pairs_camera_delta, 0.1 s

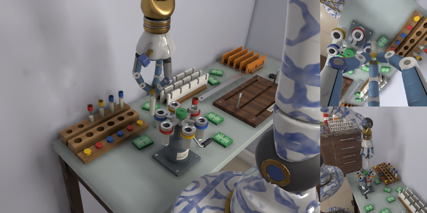R -16 -52 727, -5 80 59, -70 -45 55, 12, tips 0 -14 146, 12 7 146, -12 7 146. Base. Camera 653, 5 -81 -58

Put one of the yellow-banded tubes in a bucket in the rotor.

position x=+48 y=+4 z=-23 rotation rx=-0.4 ry=+0.3 rz=-0.4 grip=-12 thumb thumb_x=+0 thumb_y=+7 thumb_z=-3 index index_x=-9 index_y=-6 index_z=-5 middle middle_x=+10 middle_y=-6 middle_z=-5 | base forward=+0 left=+0 turn_left=+0.0
